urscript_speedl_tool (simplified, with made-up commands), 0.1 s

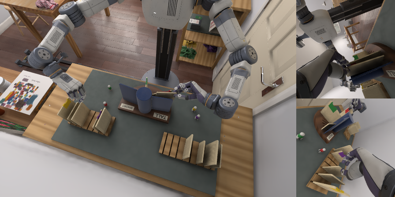R -346 625 319, -6 92 -38, 96 -5 -28, 16, tips 15 32 124, 24 62 125, 6 62 125, -10 40 66, -21 39 59. L 130 613 334, -94 35 2, 0 4 -100, 0, tips 15 -38 125, 24 -52 126, 7 -53 125, -10 -43 56, -22 -42 51. Base. Camera 1678, -1 89 45, 100 1 0

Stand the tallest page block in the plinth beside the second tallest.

right: speedl(in_tool([0.000, 0.000, 0.000, 0.00, 0.00, 0.00]), a=5)
right: rq_move(213)
right: set_thumb([0.000, 0.000, 0.000])
right: set_index([0.000, 0.000, 0.000])
right: set_middle([0.000, 0.000, 0.000])
right: set_ring([0.000, 0.000, 0.000])
right: set_little([0.000, 0.000, 0.000])
left: speedl(in_tool([-0.024, -0.001, 0.038, -0.02, 0.29, -0.01]), a=5)
left: rq_move(254)
left: set_thumb([0.000, 0.000, 0.000])
left: set_index([0.000, 0.000, 0.000])
left: set_middle([0.000, 0.000, 0.000])
left: set_ring([0.000, 0.000, 0.000])
left: set_little([0.000, 0.000, 0.000])
set_base([0.000, 0.000, 0.00])
